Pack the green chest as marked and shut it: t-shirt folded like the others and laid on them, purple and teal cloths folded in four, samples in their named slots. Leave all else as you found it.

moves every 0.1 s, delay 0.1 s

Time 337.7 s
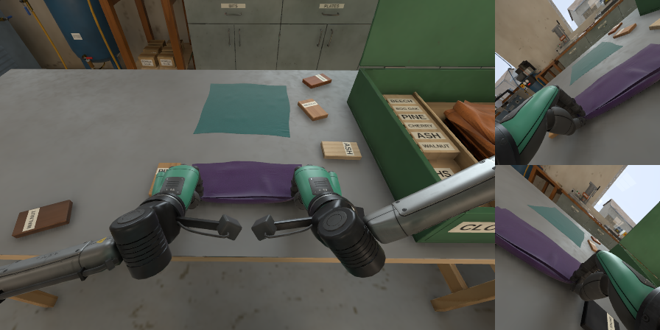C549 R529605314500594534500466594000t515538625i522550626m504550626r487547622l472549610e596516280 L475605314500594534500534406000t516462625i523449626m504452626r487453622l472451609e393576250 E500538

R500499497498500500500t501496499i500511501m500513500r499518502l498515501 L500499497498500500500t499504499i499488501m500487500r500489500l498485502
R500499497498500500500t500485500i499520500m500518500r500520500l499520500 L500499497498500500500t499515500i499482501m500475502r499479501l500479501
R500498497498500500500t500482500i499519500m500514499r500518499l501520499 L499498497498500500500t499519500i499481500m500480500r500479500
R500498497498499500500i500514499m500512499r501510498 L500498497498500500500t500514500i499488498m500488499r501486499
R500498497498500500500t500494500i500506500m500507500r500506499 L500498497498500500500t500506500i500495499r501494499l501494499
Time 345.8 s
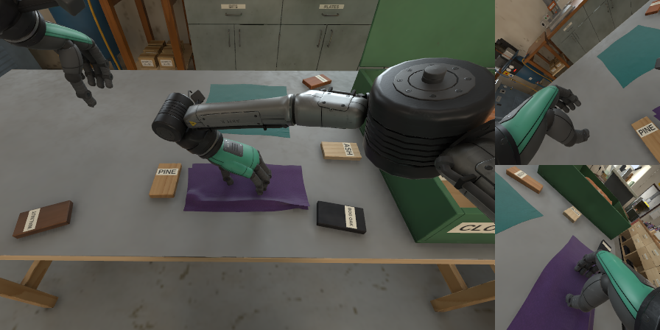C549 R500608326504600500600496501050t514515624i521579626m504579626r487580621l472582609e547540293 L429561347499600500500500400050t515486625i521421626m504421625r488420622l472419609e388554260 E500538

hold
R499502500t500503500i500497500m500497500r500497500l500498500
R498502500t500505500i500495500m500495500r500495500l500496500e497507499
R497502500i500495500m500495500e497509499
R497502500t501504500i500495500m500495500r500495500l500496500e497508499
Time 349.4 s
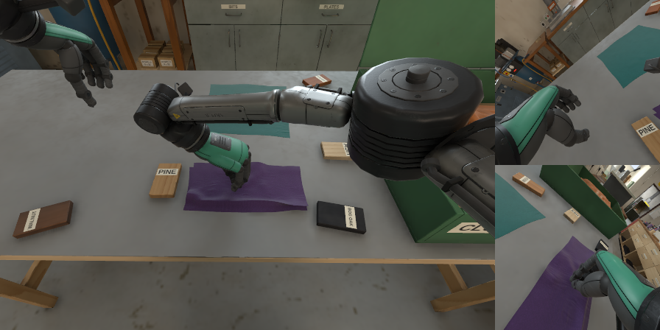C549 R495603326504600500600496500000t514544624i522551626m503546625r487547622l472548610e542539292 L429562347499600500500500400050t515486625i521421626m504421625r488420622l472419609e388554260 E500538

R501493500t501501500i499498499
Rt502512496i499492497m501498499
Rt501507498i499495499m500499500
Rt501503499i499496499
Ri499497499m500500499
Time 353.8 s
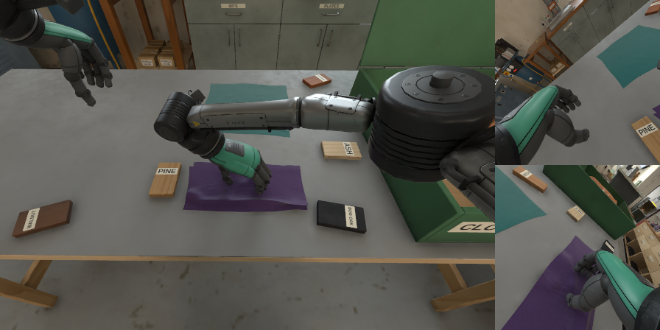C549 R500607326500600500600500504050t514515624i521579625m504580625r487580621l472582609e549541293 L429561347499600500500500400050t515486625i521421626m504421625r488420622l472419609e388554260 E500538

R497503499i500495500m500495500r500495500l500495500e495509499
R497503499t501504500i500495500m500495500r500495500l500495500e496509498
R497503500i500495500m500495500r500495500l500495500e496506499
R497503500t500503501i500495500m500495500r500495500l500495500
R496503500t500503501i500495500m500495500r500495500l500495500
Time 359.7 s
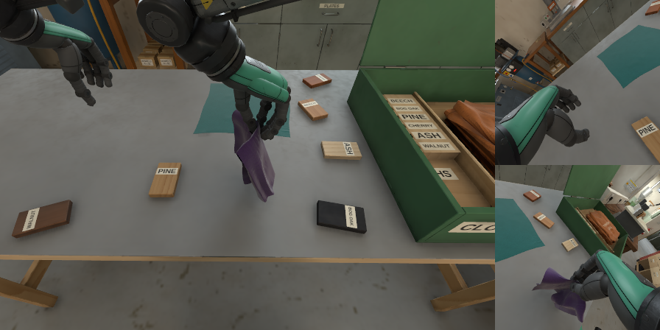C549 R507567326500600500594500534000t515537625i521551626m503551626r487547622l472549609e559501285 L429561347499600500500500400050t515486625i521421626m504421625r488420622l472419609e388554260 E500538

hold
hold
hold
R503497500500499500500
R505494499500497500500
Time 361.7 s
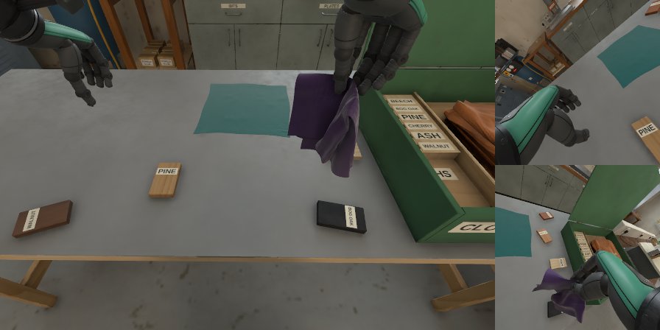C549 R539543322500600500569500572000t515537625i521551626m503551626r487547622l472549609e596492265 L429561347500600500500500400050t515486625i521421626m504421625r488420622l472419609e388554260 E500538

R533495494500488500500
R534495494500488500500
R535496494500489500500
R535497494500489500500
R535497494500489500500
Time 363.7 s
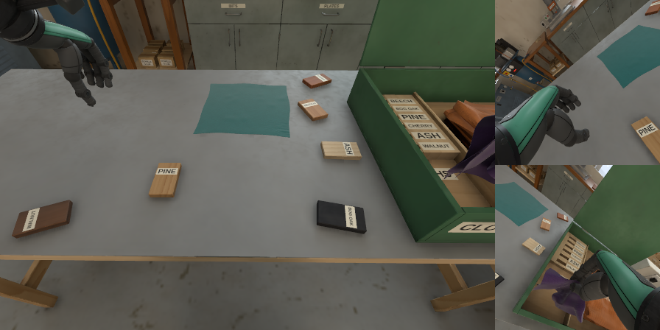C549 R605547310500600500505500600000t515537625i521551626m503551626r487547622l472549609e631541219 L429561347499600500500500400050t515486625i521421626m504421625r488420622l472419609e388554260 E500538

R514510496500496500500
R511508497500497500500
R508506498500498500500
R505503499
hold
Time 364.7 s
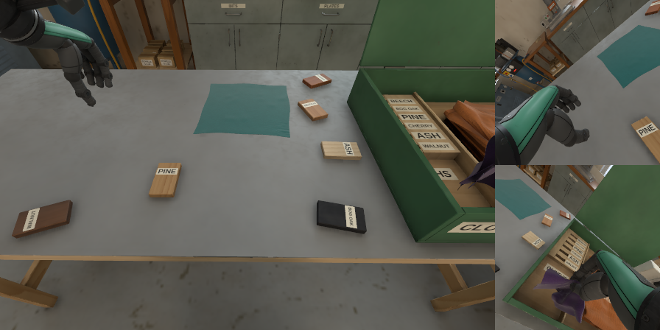C549 R611551309500600500500500600000t515537625i521551626m503551626r487547622l472549609e630546214 L429561347499600500500500400050t515486625i521421626m504421625r488420622l472419609e388554260 E500538

E454500
E418500
E386500
E366500
E362500
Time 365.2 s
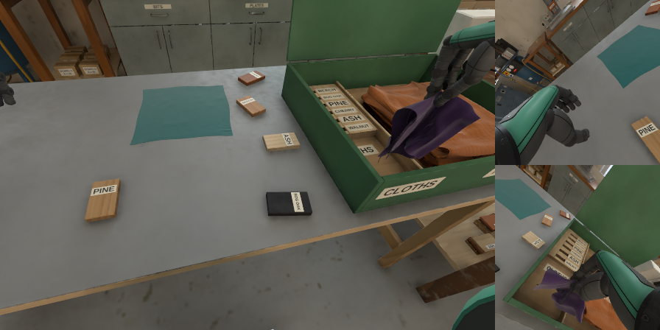C548 R580551338500600500469500595000t515537625i521551626m503551626r487547622l472549609e627546254 L395561318499600500531500405050t515486625i521421626m504421625r488420622l472419609e383554223 E482538

E376500
E405500
hold
hold
hold
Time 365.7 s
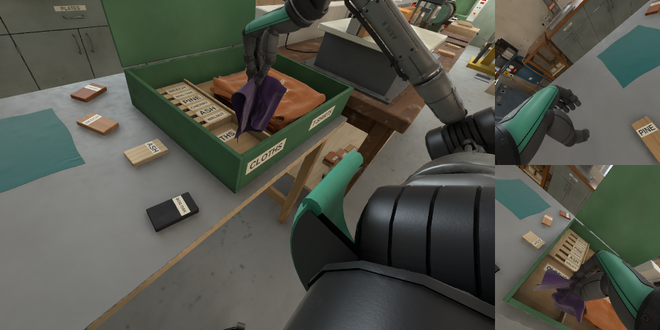C545 R512552362500600500425500566000t515537625i521551626m503551626r487547622l472549609e596547313 L363562251499600500575500434050t515486625i521421626m504421625r488420622l472419609e401555163 E451538

hold
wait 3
R500501500
R500503499
R501506499500499500500
R501508499
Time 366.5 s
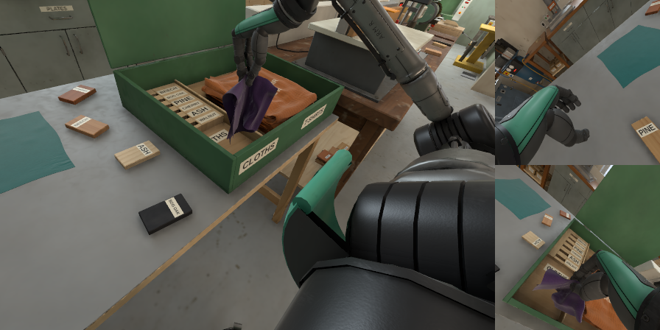C545 R510553362500600500424500565000t515537625i521551626m503551626r487547622l472549609e594547315 L363563249499600500576500435050t515486625i521421626m504421625r488420622l472419609e402556161 E450538

R501510499
R501511499
R501513499500499500500
R501515500
R500517500500499500500
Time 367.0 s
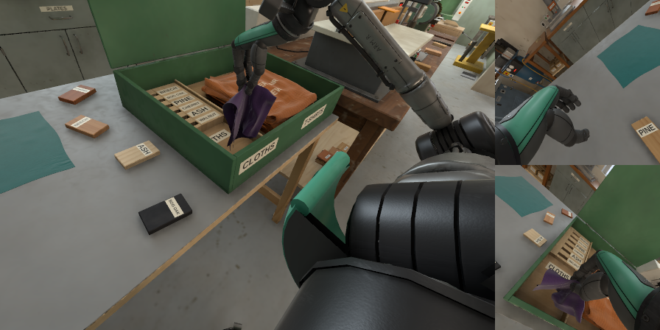C545 R510558361500600500423500564000t515537625i521551626m503551626r487547622l472549609e596549313 L363563249499600500576500435050t515486625i521421626m504421625r488420622l472419609e402556161 E450538

R500517499500499500500
R500517499
R501517499500499500500
R501517500e503508494
R500518500499499500500e501507496
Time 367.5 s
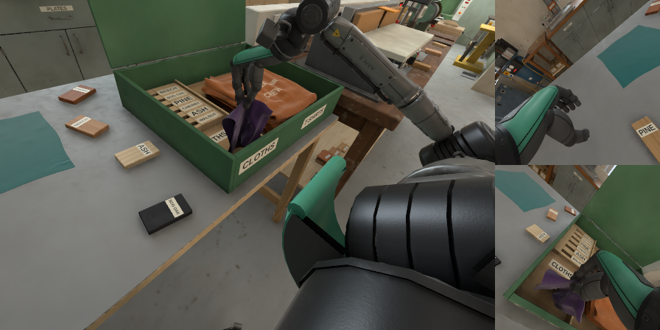C545 R510567361500600500422500563000t515537625i521551626m503551626r487547622l472549609e598552310 L363563249499600500576500435050t515486625i521421626m504421625r488420622l472419609e402556161 E450538

R498518501499498500500
R497517503499498499500
R495517505499498498500
R493516506499498498500
R492515506498498498500
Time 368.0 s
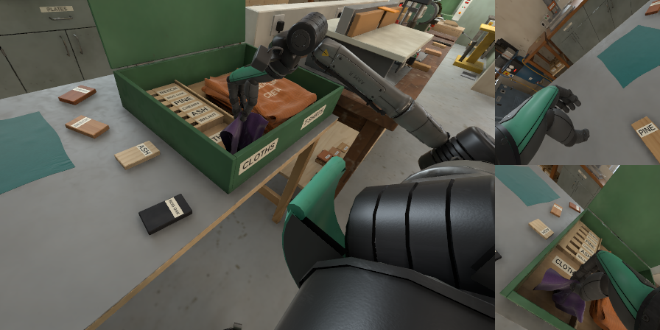C545 R509576363502600499420502560000t515537625i521551626m503551626r487547622l472549609e598553309 L363563249499600500576500435050t515486625i521421626m504421625r488420622l472419609e402556161 E450538

R491513507498499497500
R490512509498500497500
R489510510498500497500
R489510510498500497500
R488510511498500497500
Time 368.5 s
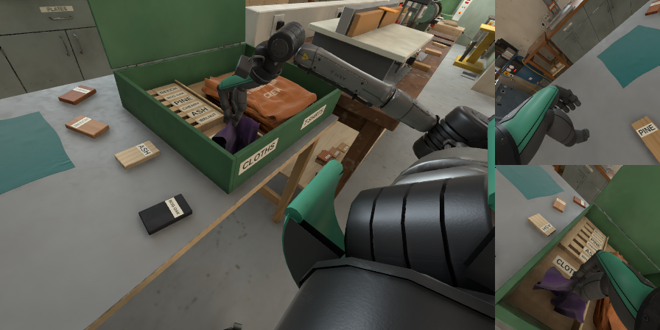C545 R505583366507600495420508559000t515537625i521551626m503551626r487547622l472549609e594547315 L363563249499600500576500435050t515486625i521421626m504421625r488420622l472419609e402556161 E450538

R488511511498500497500
R488511510498500497500
R489511510499501497500
R490512509499501498500
R491512509499500498500
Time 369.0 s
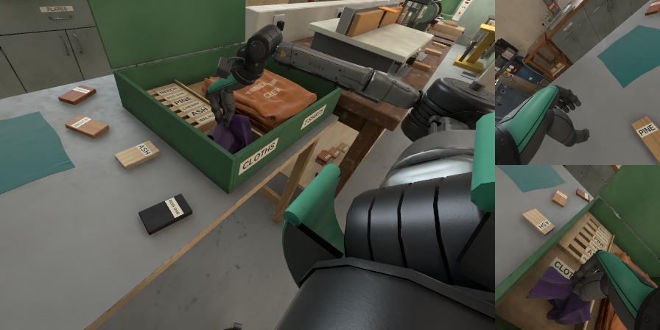C545 R499588372512599491420515558000t515537625i521551626m503551626r487547622l472549609e587539322 L363563249499600500576500435050t515486625i521421626m504421625r488420622l472419609e402556161 E450538

R491513509498500498500
R490513509498500498500
R490513509499500498500
R491512508499500498500
R493511507499500498500
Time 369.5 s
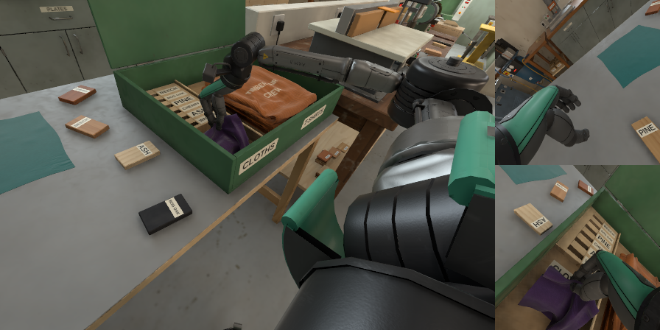C545 R494595376516598488421520558000t515537625i521551626m503551626r487547622l472549609e579534327 L363563249499600500576500435050t515486625i521421626m504421625r488420622l472419609e402556161 E450538

R494511506499500498500
R494510505499500498500
R495508504499500498500
R496507503499500498500
R497505502499500499500
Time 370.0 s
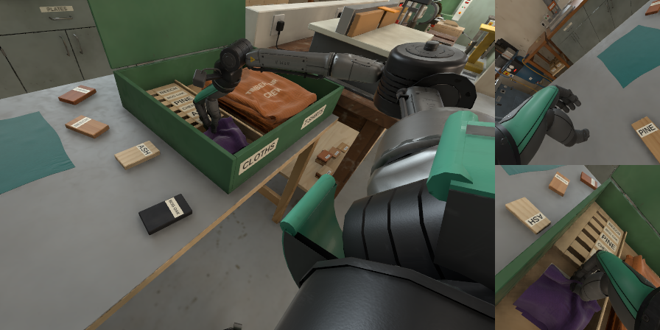C545 R491600379520597486422524557000t515537625i521551626m503551626r487547622l472549609e573532331 L363563249499600500576500435050t515486625i521421626m504421625r488420622l472419609e402556161 E450538

R498504502
hold
hold
hold
hold
Rt501513495i500494497m501499498r500505500l499504500
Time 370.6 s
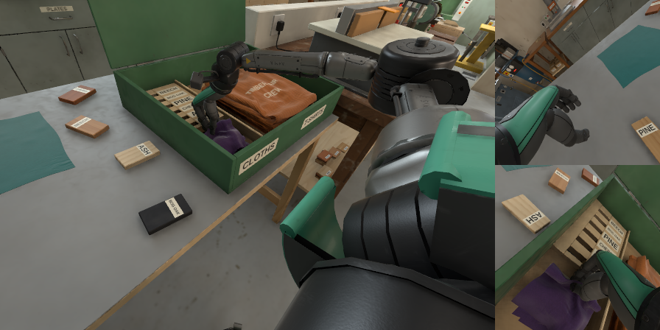C545 R490602380521597485422526557000t515537625i521551626m503551626r487547622l472549609e570532332 L363563249499600500576500435050t515486625i521421626m504421625r488420622l472419609e402556161 E450538

Rt500500498i500507500m500508499r499515502l498512501
R500499500t500491500i500514500m500513500r499517500l499518500
Rt500489500i499511498m500511500r501511499l501515500
Ri500512499m500515502r500508499
Ri500506500m500515502r501507500
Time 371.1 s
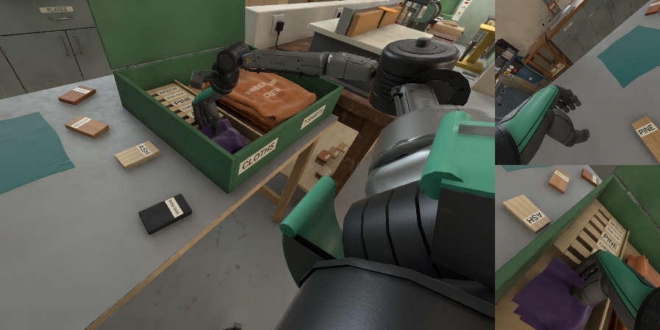C544 R490602380521597485422526557015t515530624i521562625m504557623r487562621l472567610e570532332 L363563249499600500576500435050t515486625i521421626m504421625r488420622l472419609e402556161 E450538

Rt500499500m500516502r500507500
Rm500517503r500507501
R497502502i500499500m500517504r500506501
Ri500499500m500518504r500505501
R496501503m500519505
R496499503m500520505
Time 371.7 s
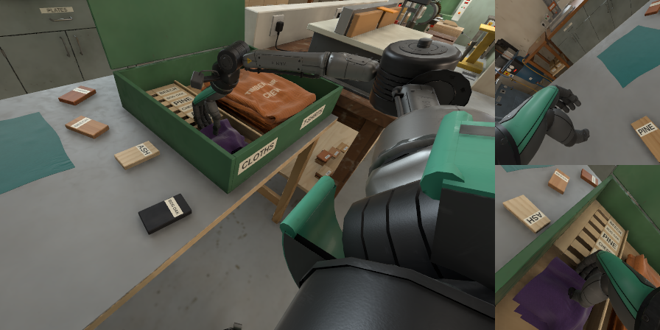C544 R490601380520597485422525558021t515527624i521566625m504561622r488568621l472568610e571532332 L363563249499600500576500435050t515486625i521421626m504421625r488420622l472419609e402556162 E450538

R495497504m500521505
R495496504m499521505r500501501
R495495504m499519504r500497500
R496494503
R496492504499500499500m499512503
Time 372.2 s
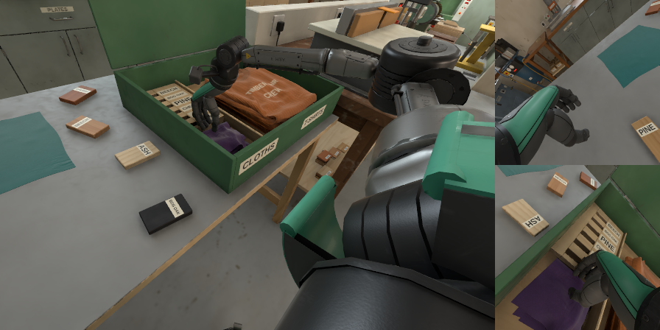C544 R489599380520597485422525557026t515527624i521566625m504570626r488570622l472568610e570531332 L363563249499600500576500435050t515486625i521421626m504421625r488420622l472419609e402556161 E450538

R495490505m499509502
R495491504m500506501r500499500
R498496501m500493499
Rm501488498
Rm500488497
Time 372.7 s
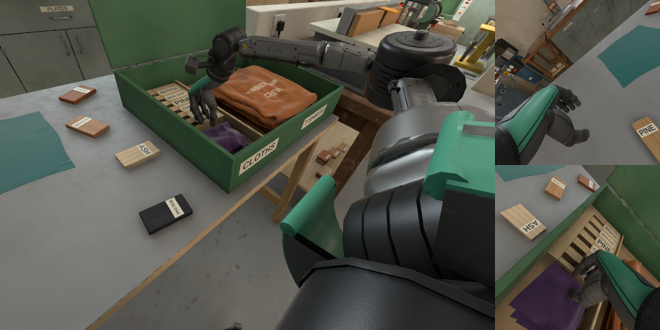C545 R488596381521596484422526557030t515527624i521566625m504579628r488567622l472568610e568530332 L363563249500600500576500435050t515486625i521421626m504421625r488420622l472419609e402556161 E450538

Rm500493498
R500499500
R500495500501500501500m500499500
R500490500
R501485500502501502500
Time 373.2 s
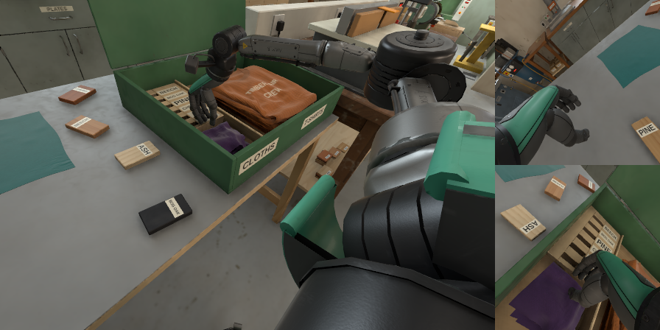C545 R487595382521597485422526557024t515527624i521566625m504567625r488567622l472568610e568530332 L363563249500600500576500435050t515486625i521421626m504421625r488420622l472419609e402556161 E450538

R501481499502502503500
R500478499502502504500
R500477499503501504500
R500477500503501503500
R501477499503502503500
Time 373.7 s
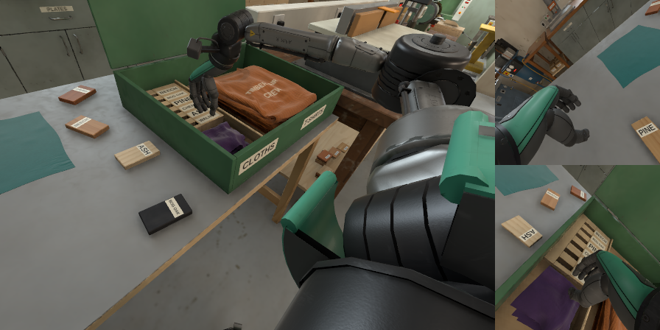C545 R487586381515598488422519560024t515527624i521566625m504567625r488567622l472568610e572530331 L363563249500600500576500435050t515486625i521421626m504421625r488420622l472419609e402556161 E450538

R502477498503502504500
R504478497503501505500
R505478497503501504500
R506478496503501504500
R507477496504501504500
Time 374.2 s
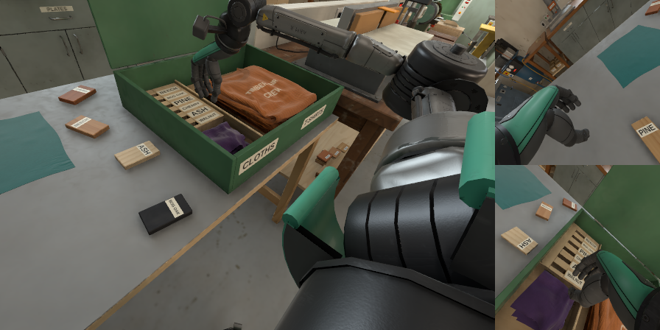C545 R489574381508599493423511563024t515527624i521566625m504567625r488567622l472568610e577531328 L363563249500600500576500435050t515486625i521421626m504421625r488420622l472419609e402556161 E450538

R508479495503501504500
R507481495503501504500
R506484495502501503500
R505488496502500502500
R503492498501500501500
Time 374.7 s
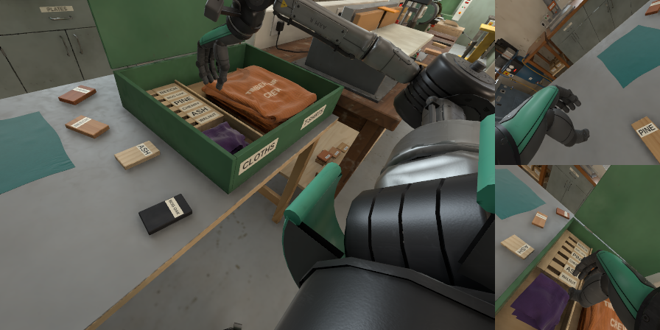C545 R492564379501600499424502565024t515527624i521566625m504567625r488567622l472568610e583534325 L363563249499600500576500435050t515486625i521421626m504421625r488420622l472419609e402556161 E450538

R501496499
hold
hold
R496499498t500494500i500506500m500506500r500506500l500507500 L500501503t500493500i500505500m500505500r500505500l500505500
R490498495 L500502506
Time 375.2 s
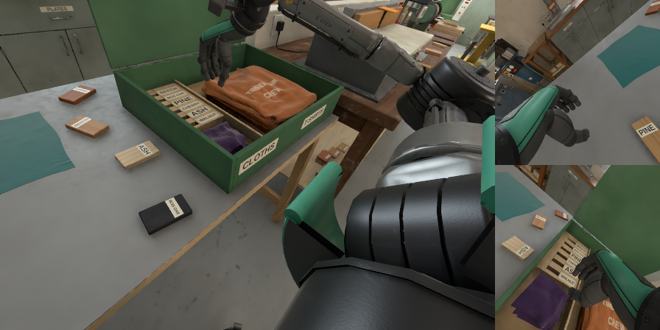C545 R492562378500600500424500565024t515527624i521566625m504567625r488567622l472568610e584535325 L363563249499600500576500435049t515485625i521421626m504421625r488420622l472419609e402556161 E450538

R483497491 L500504511i500506500m500505500r500505500
R478496489500501500500 L499506514i500502500m500501500r500503500l500503500
R472496486 L500508518t500493499i499505499m500502500
R467496484500501500500 L500509521500501500500t500499500i500501500
R463497482500501500500 L500509524t500501500
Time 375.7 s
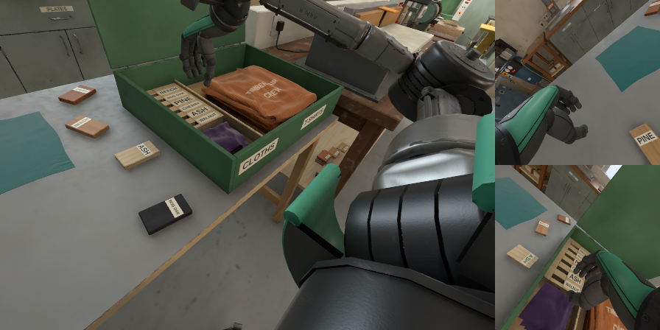C545 R482561373500600500424500565036t515521624i521572625m504573625r488573622l472575610e579531327 L363565255500600500576500435033t515476624i521429625m504427625r488427622l472425609e401557166 E450538

R460497482e472480510 L499510526
R459499482500502500500e471479509 L499511526501501500500
R459499482e468480508 L500511526
R460501482 L500511526
R460502482501501501500 L500511527500501501500
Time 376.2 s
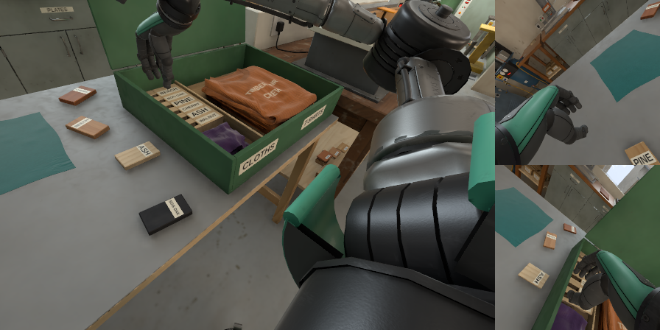C545 R462560364501600500426501567036t515521624i521572625m504573625r488573622l472575610e565522332 L362571268500600500575500434036t515478624i521428626m504428625r488427622l472425609e401559177 E450538

R459505482 L499510527
R459509482501502501500 L500511526
R459512483 L500511526501501500500
R459514484e460490499 L500511526
R459516485500501501500e460494498 L499510526
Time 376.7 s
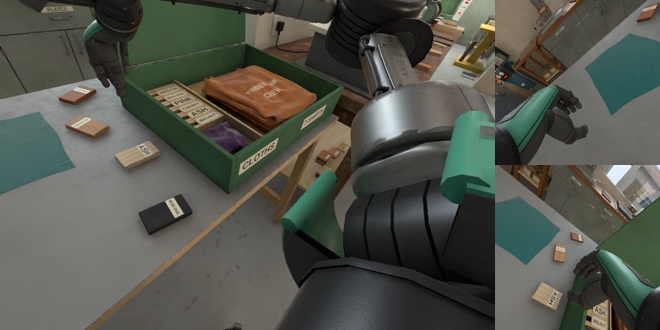C545 R441564355500600500427500568036t515521624i521572625m504573625r488573622l472575610e547517335 L362577282500600500574500432036t515478624i521428626m504428625r488427622l472425609e401561188 E450538

R460517486e459496496 L500510526500501501500
R461518488501501501500e459503496 L500511526
R462518491e459504494 L500510526
R462519494 L499511526500501500500
R463521497 L500511526
